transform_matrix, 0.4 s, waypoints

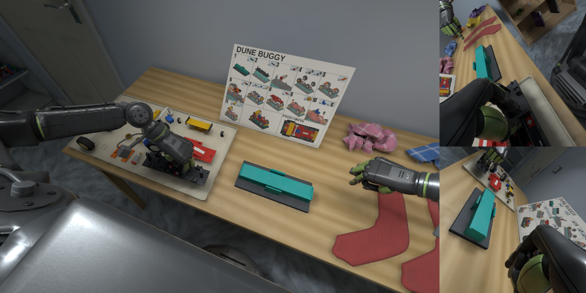R 458 -249 105, 22 22 -95, 20 94 27, 0, tips 21 45 80, 17 48 125, 6 43 75, -10 40 66, -22 39 60. L 325 260 68, 0 1 -100, -2 100 1, 0, tips 15 -39 124, 23 -54 125, 6 -53 125, -10 -42 56, -22 -42 51. Base. Head 22 55. Camera 89 28 625, 53 22 -82, 38 -93 0
right matrix: -0.956 0.196 0.220 0.458 0.245 0.944 0.222 -0.249 -0.164 0.266 -0.950 0.105; gripper: 0.000; thumb: 0.021 0.045 0.080; index: 0.017 0.048 0.125; middle: 0.006 0.043 0.075; ring: -0.010 0.040 0.066; little: -0.022 0.039 0.060
left matrix: -1.000 -0.018 -0.002 0.325 -0.018 1.000 0.011 0.260 0.002 0.011 -1.000 0.068; gripper: 0.000; thumb: 0.015 -0.039 0.124; index: 0.023 -0.054 0.125; middle: 0.006 -0.053 0.125; ring: -0.010 -0.042 0.056; little: -0.022 -0.042 0.051
base: 0.000 0.000 0.000
head: 0.388 0.955

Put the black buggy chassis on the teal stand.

right matrix: -0.956 0.196 0.220 0.459 0.245 0.944 0.222 -0.249 -0.164 0.266 -0.950 0.105; index: 0.017 0.049 0.125; middle: 0.006 0.044 0.075
left matrix: -1.000 -0.009 0.000 0.350 -0.009 1.000 0.003 0.172 0.000 0.003 -1.000 0.074; thumb: 0.023 -0.089 0.089; index: 0.018 -0.029 0.111; middle: 0.004 -0.026 0.107; ring: -0.010 -0.043 0.056; little: -0.021 -0.042 0.051
